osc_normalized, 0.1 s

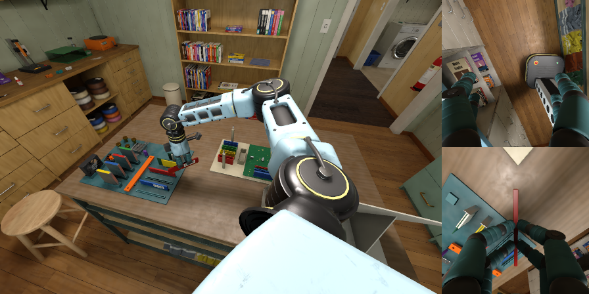R 488 -349 129, 1 0 -100, -90 43 -1, 0, tips 19 -7 130, 19 9 131, -19 9 131, -19 -7 131. L 300 357 232, 0 0 -100, 0 -100 0, 112, tips 19 66 131, 19 -66 131, -19 -66 131, -19 66 131. Base. Head -55 44. Camera 100 -68 658, 41 -59 -70, -82 -57 0

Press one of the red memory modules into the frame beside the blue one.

[-0.125, -0.096, 0.062, -0.001, -0.002, 0.252, 1.00, 0.000, 0.000, 0.000, 0.000, 0.000, 0.000, 0.000, 0.000, 0.000, 0.000, 0.000, 0.000, 0.000, 0.000, 0.000, 0.000, 0.000, 0.000, -1.00, 0.000, 0.000, 0.000, 0.000, 0.000, 0.000, 0.000, 0.000, 0.000, 0.000, 0.000, 0.000, 0.000, 0.000, 0.000, 0.000, 0.000]
